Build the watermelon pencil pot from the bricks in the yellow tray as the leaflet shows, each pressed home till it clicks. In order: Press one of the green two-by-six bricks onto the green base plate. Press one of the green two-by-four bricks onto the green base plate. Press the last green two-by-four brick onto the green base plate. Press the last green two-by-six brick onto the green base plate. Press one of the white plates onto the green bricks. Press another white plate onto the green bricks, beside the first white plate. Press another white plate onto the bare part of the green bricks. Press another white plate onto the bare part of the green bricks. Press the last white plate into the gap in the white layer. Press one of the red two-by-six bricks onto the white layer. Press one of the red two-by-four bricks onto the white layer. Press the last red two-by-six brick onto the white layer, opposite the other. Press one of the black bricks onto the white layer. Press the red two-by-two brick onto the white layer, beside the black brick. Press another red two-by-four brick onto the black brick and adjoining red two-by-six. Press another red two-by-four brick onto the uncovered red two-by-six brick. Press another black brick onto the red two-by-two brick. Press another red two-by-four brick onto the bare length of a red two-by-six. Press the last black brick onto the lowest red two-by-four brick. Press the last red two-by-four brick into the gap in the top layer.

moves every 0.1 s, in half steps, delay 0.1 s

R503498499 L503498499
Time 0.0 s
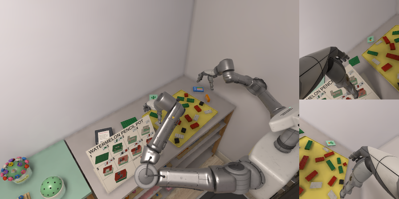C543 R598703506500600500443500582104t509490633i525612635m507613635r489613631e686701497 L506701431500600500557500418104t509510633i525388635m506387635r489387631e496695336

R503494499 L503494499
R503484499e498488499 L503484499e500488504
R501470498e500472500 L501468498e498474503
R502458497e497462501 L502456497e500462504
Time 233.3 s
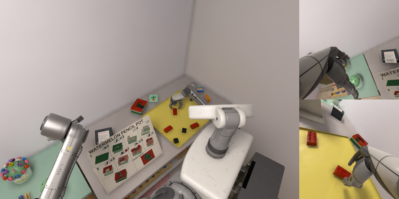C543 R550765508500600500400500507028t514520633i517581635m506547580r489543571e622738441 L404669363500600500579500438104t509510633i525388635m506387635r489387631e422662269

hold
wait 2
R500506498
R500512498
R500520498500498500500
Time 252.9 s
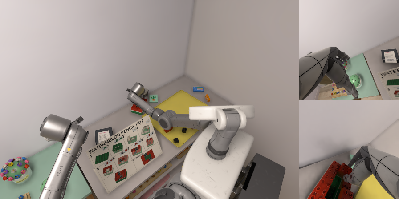C543 R484761530500600500537500593015t515528634i516569635m507549568r489547560e529720438 L404669362500600500579500438104t509510633i525388635m506387635r489387631e422662269

Rt503531489
Rt503531489
Rt503531489
R504526500t502524493i504477492
R504512500t500508498i501492498
R504498498t500499500i500501500
R504496498
hold
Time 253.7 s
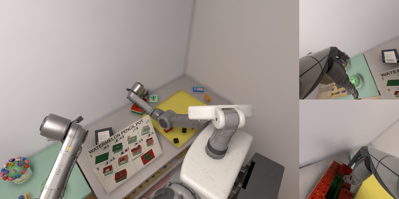C543 R484760530500600499537501593018t515526634i516571635m507549568r489547560e529720438 L403669363500600500579500438104t509510633i525388635m506387635r489387631e422662269

Rt500501500i500501500
R504496498t500498500i500503500
R504490500t499494500i500508500m500499503r500499503
R502482500t499495500m500498507r500499506
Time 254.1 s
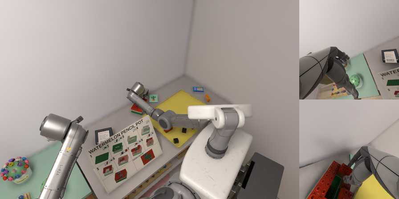C543 R484760530500600499537501593020t514525634i516573635m507549568r489547561e529720438 L404669362500600500579500438104t509510633i525388635m506387635r489387631e422662269

R502470500t500498500m500498508r500499506
R502462500t500501500i500501500m500499507r500499506
R504466498m500500505r500498505
R504478498
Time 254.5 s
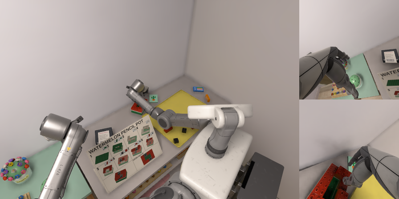C543 R484753530500600499537501593025t514522634i516580635m507547577r489545568e528719438 L403669362500600500579500438104t509510633i525388635m506387635r489387631e422662269

R502488500
Rm499500501r500500501
hold
hold
hold
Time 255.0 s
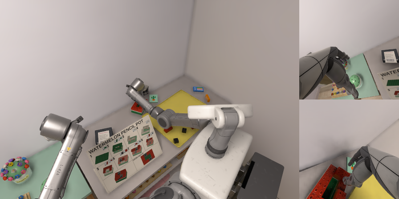C543 R484751530500600499537501593025t514522634i516580635m506547580r489543571e527718438 L403669362500600500579500438104t509510633i525388635m506387635r489387631e422662269

R504492498e502490506 L504490500e498496506
R502480498e502478506 L504478500e498484506
R502466500e498462504 L504464500e498470506
R504454500e496452504 L504454498e498462506
